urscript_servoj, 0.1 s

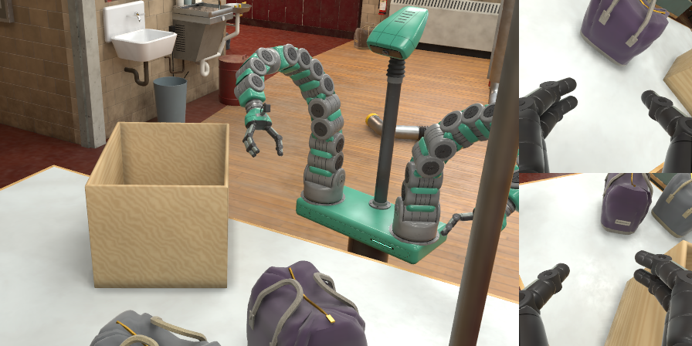R joints -9 1 13 21 18 22 10, 588 -67 409, 37 68 -63, 93 -32 20, 74, tips 0 -51 146, 12 41 147, -12 41 147. L joints 41 4 23 21 10 23 38, 498 567 296, 74 -33 -59, -5 -90 44, 74, tips 0 50 146, 12 -40 147, -12 -40 147. Camera 1961 1133 1152, -68 -61 -41, -68 74 3
servoj([-0.1506, 0.0199, 0.2347, 0.3639, 0.3056, 0.3829, 0.1825]) # right
rq_move(105) # right
set_thumb([0.000, -0.051, 0.146]) # right
set_index([0.012, 0.041, 0.147]) # right
set_middle([-0.012, 0.041, 0.147]) # right
servoj([0.7122, 0.0763, 0.3960, 0.3662, 0.1755, 0.3965, 0.6635]) # left
rq_move(106) # left
set_thumb([0.000, 0.050, 0.146]) # left
set_index([0.012, -0.040, 0.147]) # left
set_middle([-0.012, -0.040, 0.147]) # left

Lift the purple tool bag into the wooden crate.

servoj([-0.2367, 0.0354, 0.2292, 0.3656, 0.3375, 0.3329, 0.1576]) # right
rq_move(142) # right
set_thumb([0.000, -0.042, 0.146]) # right
set_index([0.012, 0.029, 0.147]) # right
set_middle([-0.012, 0.029, 0.147]) # right
servoj([0.6572, 0.0831, 0.3744, 0.3667, 0.2539, 0.3729, 0.7781]) # left
rq_move(143) # left
set_thumb([0.000, 0.041, 0.146]) # left
set_index([0.012, -0.028, 0.147]) # left
set_middle([-0.012, -0.028, 0.147]) # left
